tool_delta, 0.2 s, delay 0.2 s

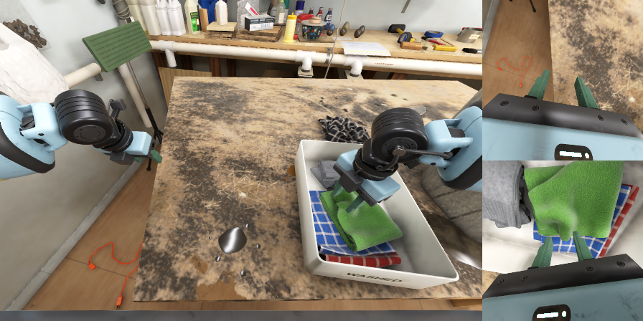R 258 400 238, 0 100 1, 38 1 -93, 40. L -263 370 354, 4 91 41, 100 0 -8, 50. Base. Head 0 47. Camera 481, 0 73 68, 100 0 0

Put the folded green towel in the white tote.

R500501512500500500500 L500500500 E500501
